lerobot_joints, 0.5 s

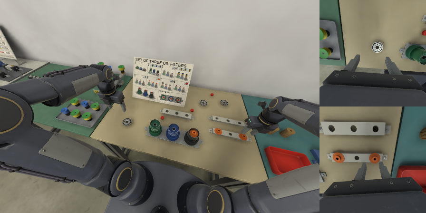R joints 10 19 -11 96 -18 60 -18, 430 -387 76, 0 0 -100, 10 -100 0, 38. L joints -3 0 -16 106 -21 70 -6, 354 349 152, 0 0 -100, 0 -100 0, 77. Torso joints 462. Base. Camera 47 19 621, 62 16 -77, 25 -97 0
{"right_j1.pos": 10.2, "right_j2.pos": 18.5, "right_j3.pos": -11.1, "right_j4.pos": 96.0, "right_j5.pos": -17.5, "right_j6.pos": 59.8, "right_j7.pos": -18.1, "right_grip.pos": 34, "left_j1.pos": -2.9, "left_j2.pos": 0.0, "left_j3.pos": -15.6, "left_j4.pos": 106.3, "left_j5.pos": -20.9, "left_j6.pos": 70.3, "left_j7.pos": -6.1, "left_grip.pos": 70, "t1.pos": 461.6, "forward.pos": 0.0, "left.pos": 0.0, "turn_left.pos": 0.0}

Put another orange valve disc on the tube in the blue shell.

{"right_j1.pos": 11.6, "right_j2.pos": 20.2, "right_j3.pos": -11.5, "right_j4.pos": 96.0, "right_j5.pos": -17.3, "right_j6.pos": 57.4, "right_j7.pos": -19.3, "right_grip.pos": 37, "left_j1.pos": -2.9, "left_j2.pos": -0.1, "left_j3.pos": -15.6, "left_j4.pos": 106.3, "left_j5.pos": -20.9, "left_j6.pos": 70.3, "left_j7.pos": -6.1, "left_grip.pos": 70, "t1.pos": 461.7, "forward.pos": 0.1, "left.pos": 0.1, "turn_left.pos": 0.0}
